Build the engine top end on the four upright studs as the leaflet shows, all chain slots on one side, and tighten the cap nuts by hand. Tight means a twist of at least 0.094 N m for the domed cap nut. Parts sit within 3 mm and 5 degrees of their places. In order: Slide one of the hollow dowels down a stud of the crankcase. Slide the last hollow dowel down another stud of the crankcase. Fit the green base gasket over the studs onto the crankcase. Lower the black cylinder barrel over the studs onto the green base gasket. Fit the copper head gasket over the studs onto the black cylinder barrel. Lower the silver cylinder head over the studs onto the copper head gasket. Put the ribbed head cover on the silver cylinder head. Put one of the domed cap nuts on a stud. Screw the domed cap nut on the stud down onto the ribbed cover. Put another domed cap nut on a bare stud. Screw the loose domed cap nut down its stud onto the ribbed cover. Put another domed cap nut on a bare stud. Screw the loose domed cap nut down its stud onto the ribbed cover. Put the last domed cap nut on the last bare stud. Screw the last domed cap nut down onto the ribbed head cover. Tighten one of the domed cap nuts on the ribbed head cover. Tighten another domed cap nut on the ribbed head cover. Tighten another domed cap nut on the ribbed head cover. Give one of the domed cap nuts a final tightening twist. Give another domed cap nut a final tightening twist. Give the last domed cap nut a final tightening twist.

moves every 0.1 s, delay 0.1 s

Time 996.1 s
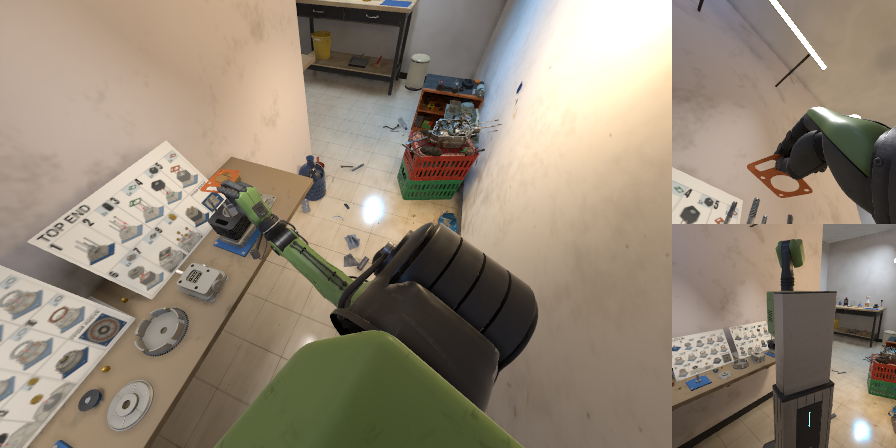C554 R418612356419493558510401502000t515540624i523551626m508551625r490534565e510633283 E451554

R488503484503508500500
R491505492501506498500
R495505497
R498503500500501499500
hold
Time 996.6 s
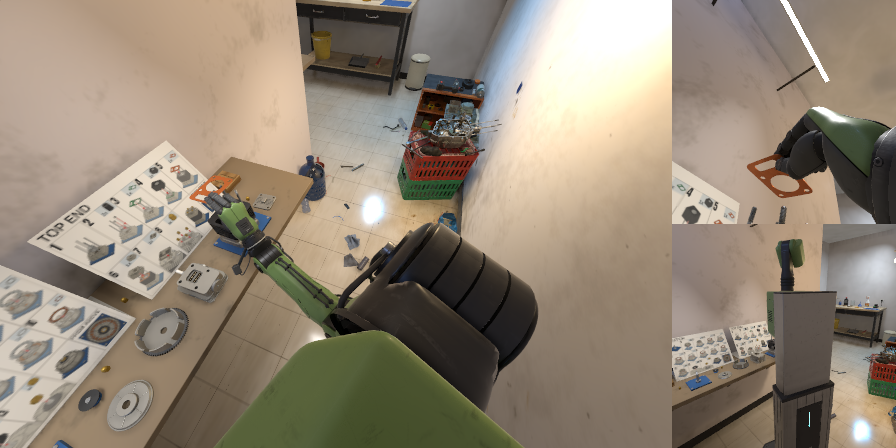C554 R414613351425493566509400499000t515540624i523551626m508551625r490534565e505633276 E451554

R500500501
R500500500
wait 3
R500508501502500501500
R499516502504501503500
R499516503504500503500
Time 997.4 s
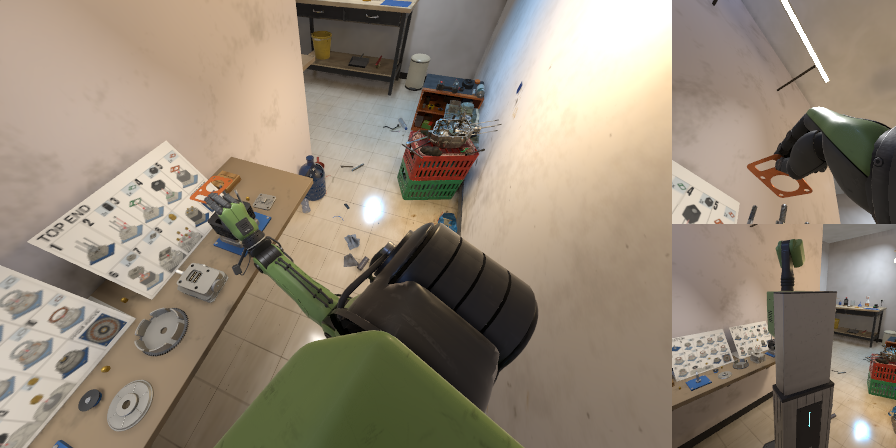C554 R414616351425491566510401497000t515540624i523551626m508551625r490534565e503632278 E451554

R500512503503500502500
R501509501
R501507500
R501506500
R500506500
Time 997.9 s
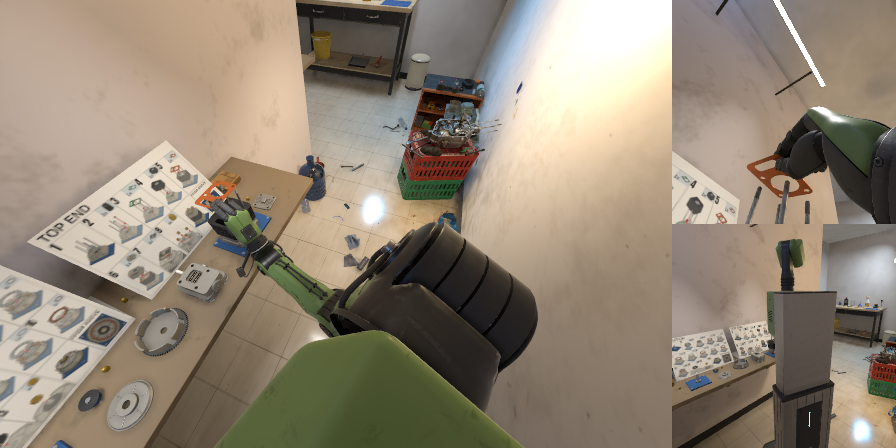C554 R414621352426486565512401493000t515540624i523551626m508551625r490534565e501631281 E451554

hold
R500502500
hold
hold
hold
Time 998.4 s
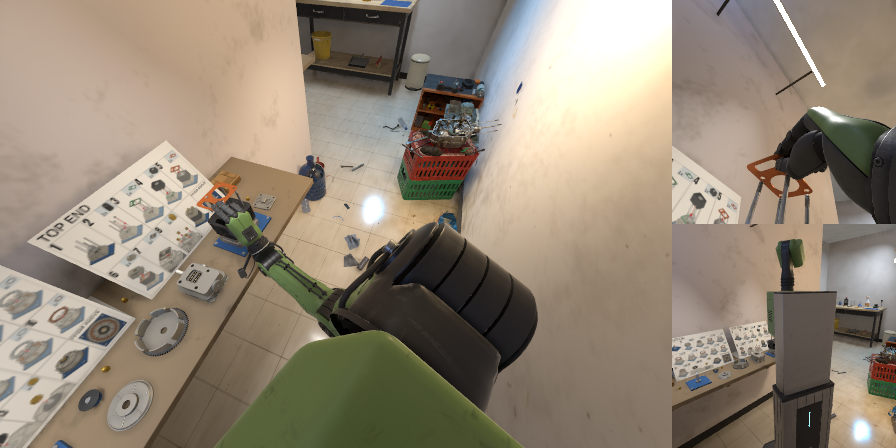C554 R414623352426486565512401493000t515540624i523551626m508551625r490534565e501631282 E451554

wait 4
R501500501
hold
hold
hold
R500503499501500501500
R500505499502501501500
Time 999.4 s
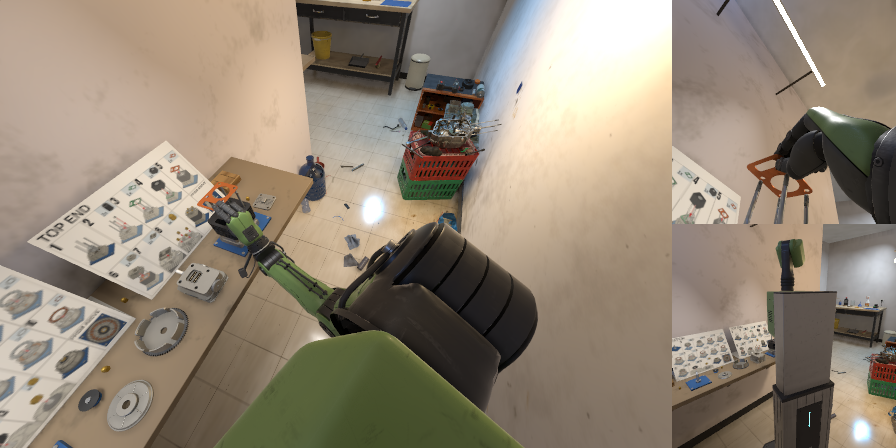C554 R415623352426486565512401493000t515540624i523551626m508551625r490534565e501631282 E451554

R500504500502501501500
R500501500
hold
hold
hold
hold
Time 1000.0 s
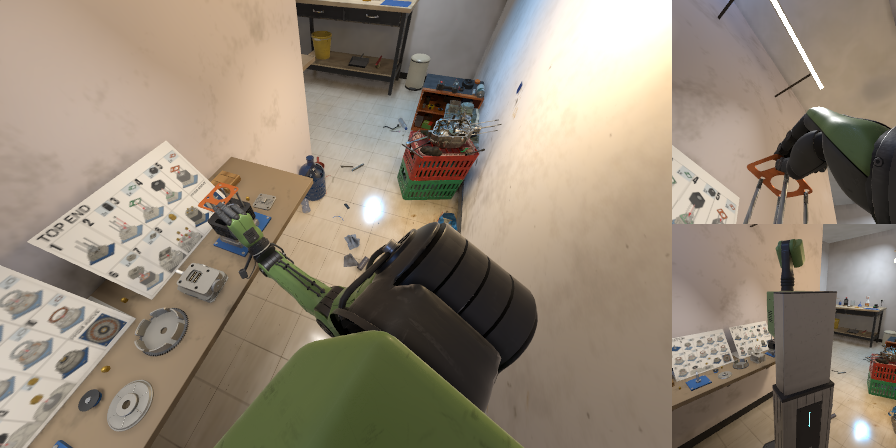C554 R415624352426484566513401491000t515540624i523551626m508551625r490534565e500630283 E451554

hold
hold
hold
R500500499
R500501499500499501500
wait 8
R500503500e500503500
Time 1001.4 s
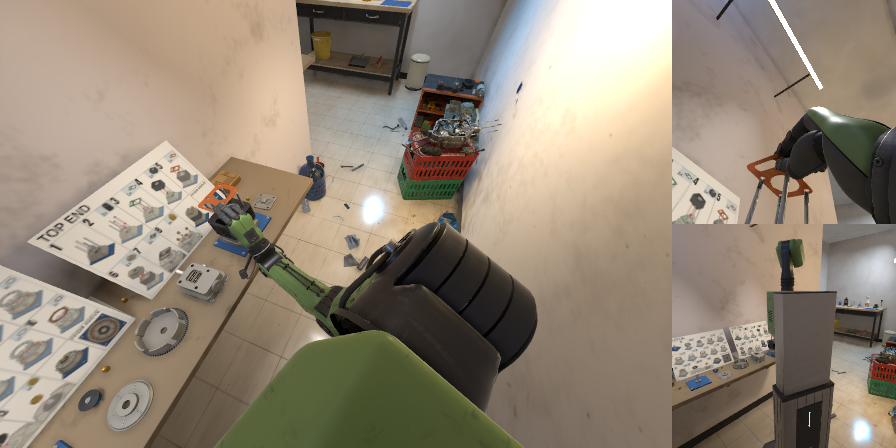C554 R415624352426483565514401491000t515540624i523551626m508551625r490534565e500630283 E451554

R500507500e499507500
R500508500e500509500
R500505500e500506500
hold
R500500499
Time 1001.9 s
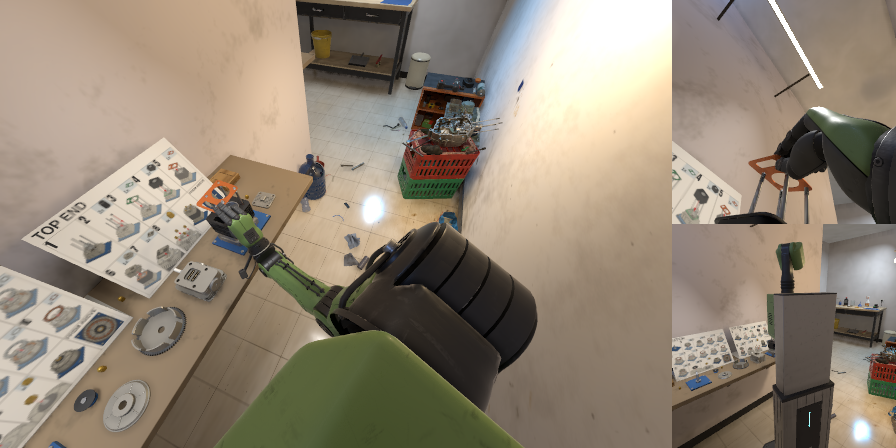C554 R415624352426483565514401491000t515540624i523551626m508551625r490534565e500630283 E451554

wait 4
R500500499
R500500499500500500500
R501500499
hold
hold
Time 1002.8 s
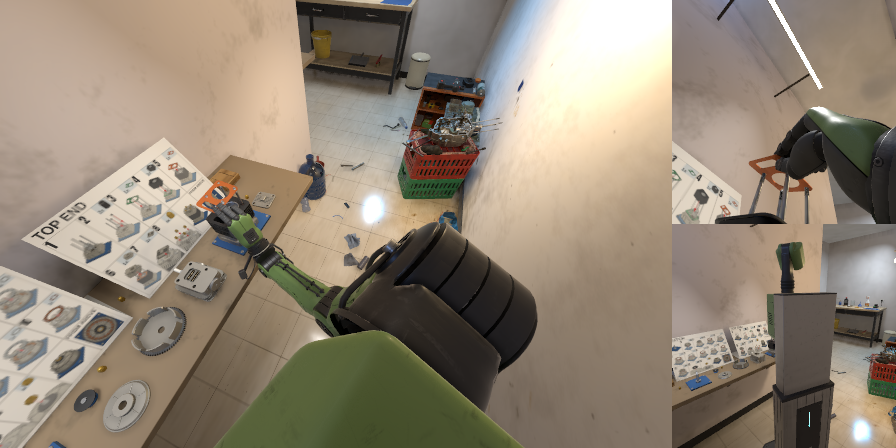C554 R415624351426483565514401491000t515540624i523551626m508551625r490534565e500630283 E451554

hold
R501502499
R501504499e501504499
R501504499e501505499
hold
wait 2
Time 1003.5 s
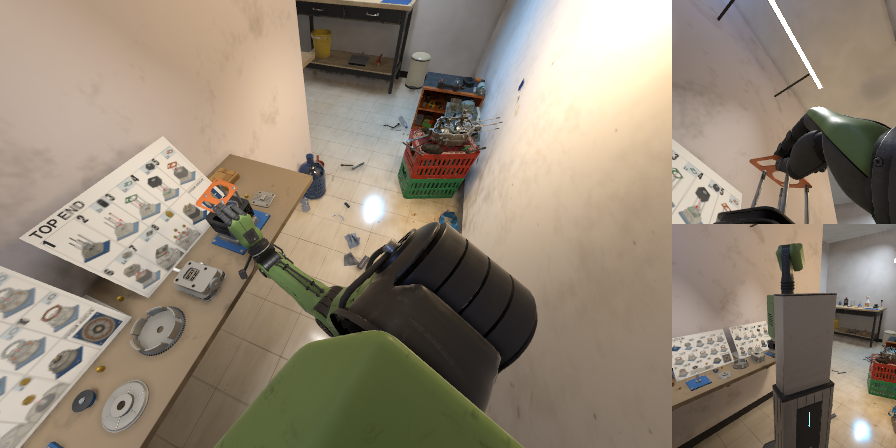C554 R415624351426483565515401491000t515540624i523551626m508551625r490534565e499630283 E451554

R500500499
R500499499
R500498500
hold
R500499500
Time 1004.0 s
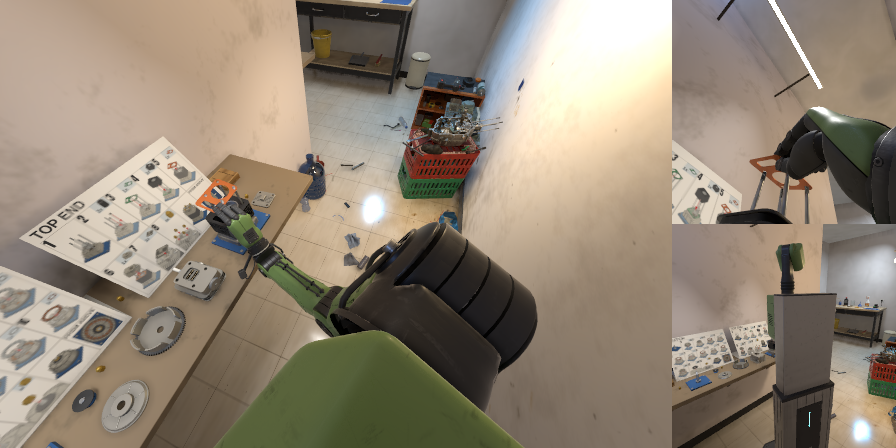C554 R414624352426483565514401491000t515540624i523551626m508551625r490534565e499630283 E451554

R500499500
hold
R499499500
hold
hold
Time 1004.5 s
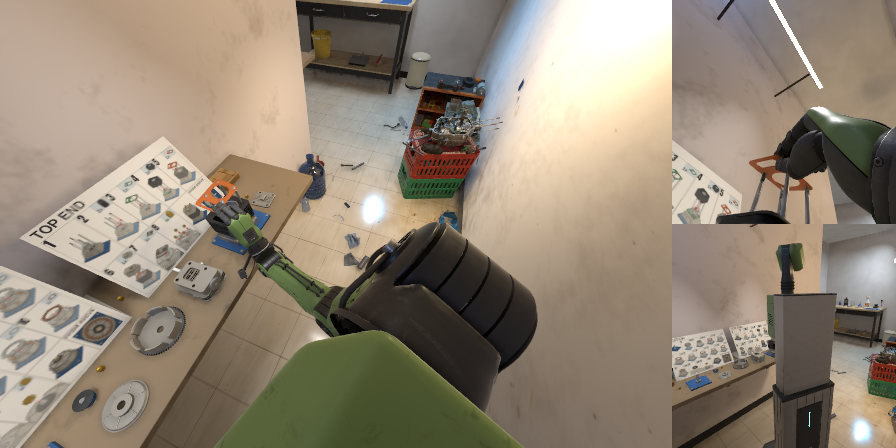C554 R414624352426483565514401491000t515540624i523551626m508551625r490534565e499630283 E451554

hold
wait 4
R500500500
R500501500
hold
hold
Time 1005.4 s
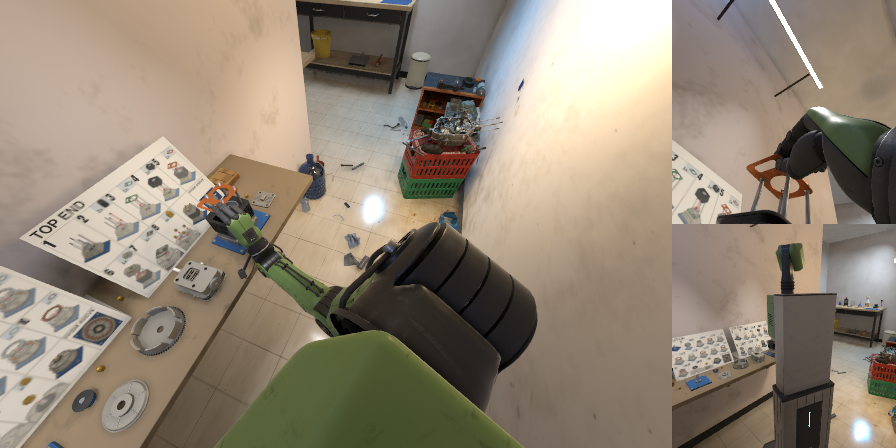C554 R414624352426483565514401491000t515541624i523551626m508551625r490534565e499630283 E451554

hold
R500503500
R500509500e500509500
R500516500e501518500
R500520500e501523499
R500516500e501518500
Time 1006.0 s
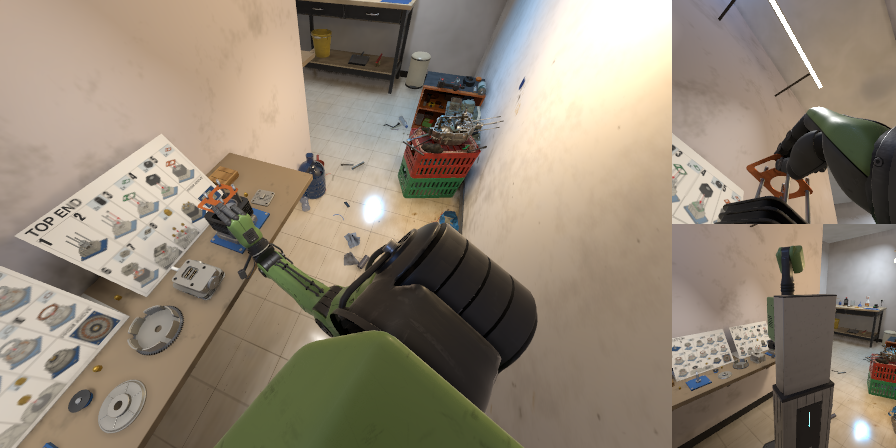C554 R414624352426483565514401491000t515541624i523551626m508551625r490534565e499631283 E451554

R500509500e501510500
hold
hold
Rt503521491i497488495m498490495
Rt501509497i499495498m499496498
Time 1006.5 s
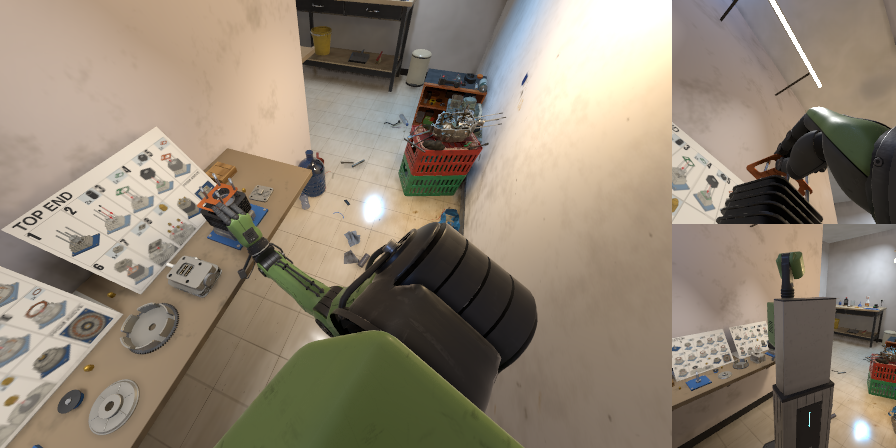C554 R414624352426483565514401491000t515540624i522551626m508551625r490534565e499630283 E451554

Rt500499500i500501500m500501500
Rt500498500i501502500m500502500
Rt500497500i500503500m500503500
Rt500497500i500503500m500504500
Rt500494500i500508500m499507500r500502501
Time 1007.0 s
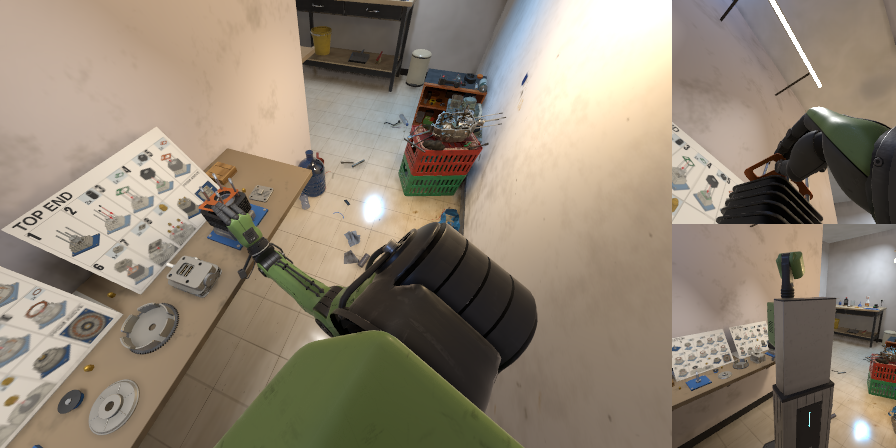C554 R414624352426483565514401491003t514537624i523554626m508555625r490534565e499630283 E451554

Ri500506500r500504501
Ri501504499m498503500r500505501
Rt501496501
R500501500t501495501
R503501498r500501500
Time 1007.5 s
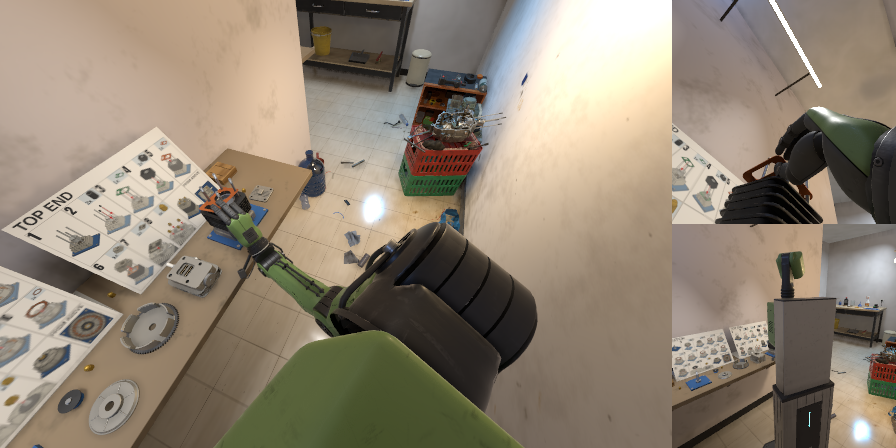C554 R414623352426483565514401491012t515534624i524560625m506560625r490539566e499630283 E451554

R506501495t500494501
R508501493
R510501491
R512500489t500501500
R514500488500500501500t500503500
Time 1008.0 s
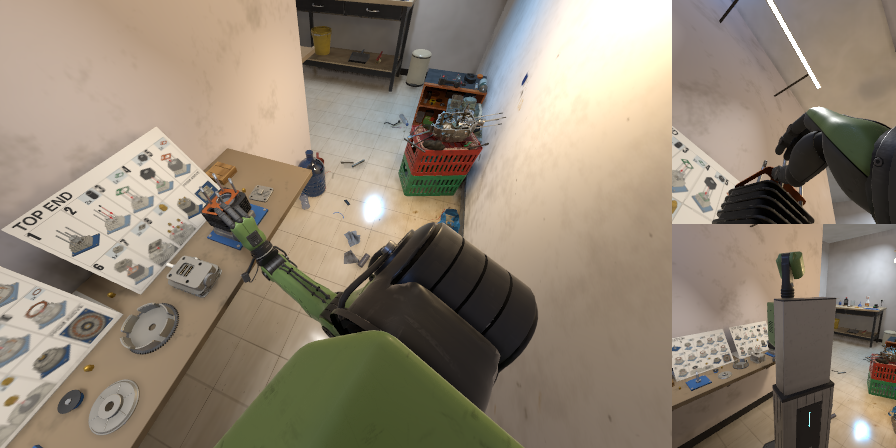C554 R419624348426484565514401491018t515528625i524560625m506560625r490540566e505632278 E451554

R511500490t500504500
R507500494t500504500
R503500497
R501500498
hold
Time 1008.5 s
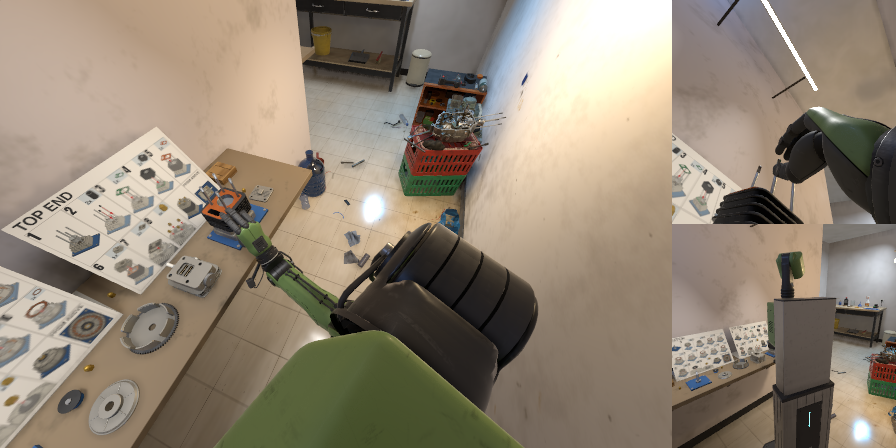C554 R422624345426483565515402491013t515533625i524560625m506560625r490540566e508633275 E451554

hold
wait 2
R500496500e500496500
R500491500e501490500
R500485500e500484500
R500481500e501481500
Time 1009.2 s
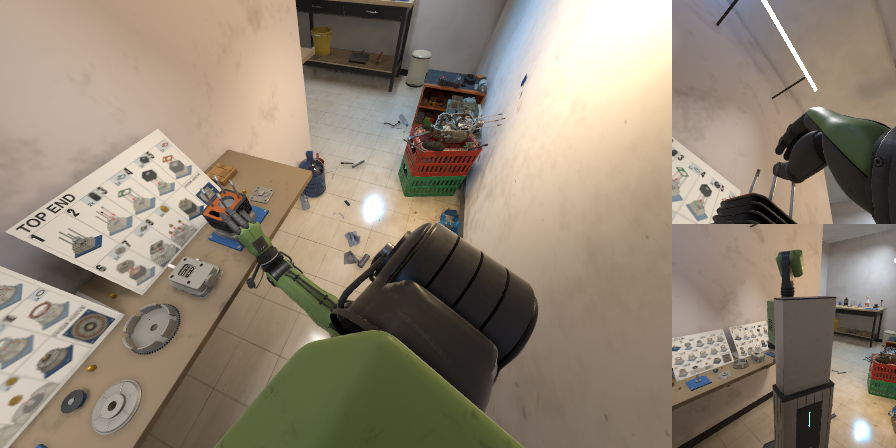C554 R422624345426483565515402491012t515533625i524560625m506560625r490540566e508633275 E451554

R500476500e501480499
R500475500e502480498
R500476500e501480498
R500480499e500480499
R500481499e500480500
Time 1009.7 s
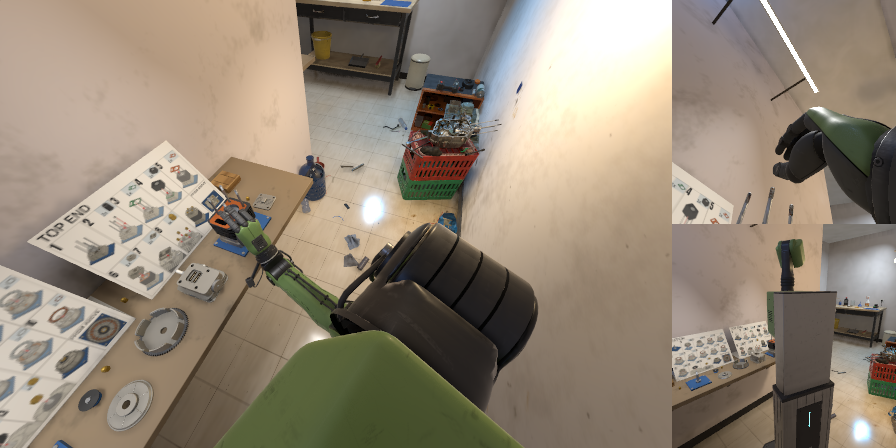C554 R423622345426483565515402491012t515533625i524560625m506560625r490540566e508633274 E451554

R500480500e500480500
R500480500e500480500
R500481500e500479500
R500480500e500479500
R500480500e500479500
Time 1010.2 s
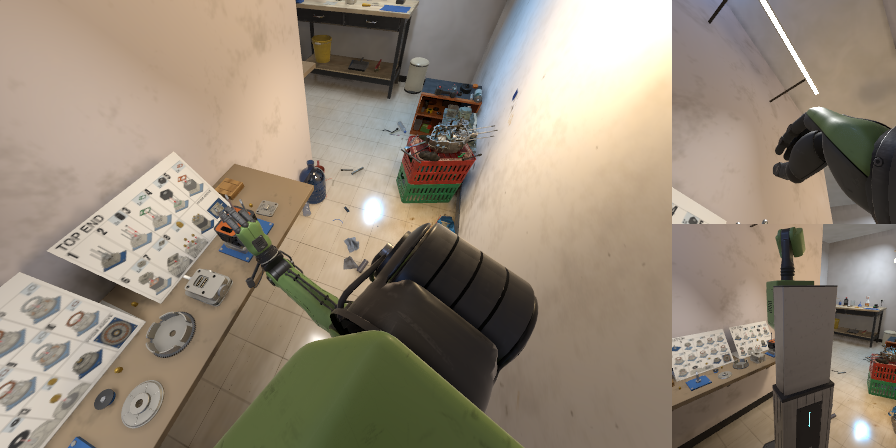C554 R423623345426483565515402491012t515533625i524560625m506560625r490540566e508633274 E451554

R500479500e500479500
R500479500e500479500
R500479500e500479499
R500479500e500479499
R500480500e500479500
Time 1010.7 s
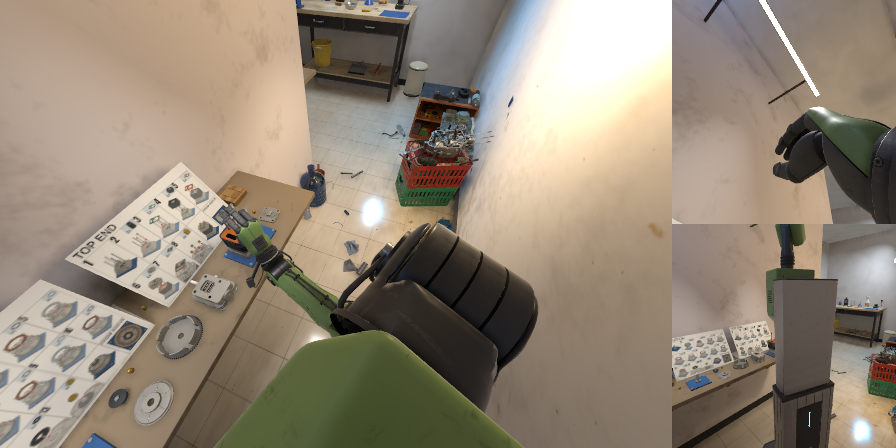C554 R423622345426483565515402491012t515533625i524560625m506560625r490540566e508633274 E451554

R500480500e500479500
R499479500e500479499
R499479499e500479499
R500480499e500479499
R500483500e500479501
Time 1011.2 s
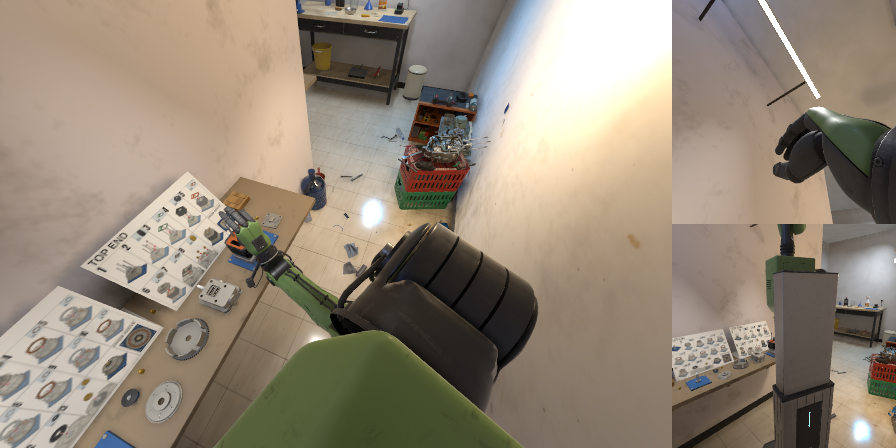C554 R423623344426483565515402491012t515533625i524560625m506560625r490540566e508633274 E451554

R500487500e499480502
R500492500e499487501
hold
hold
hold
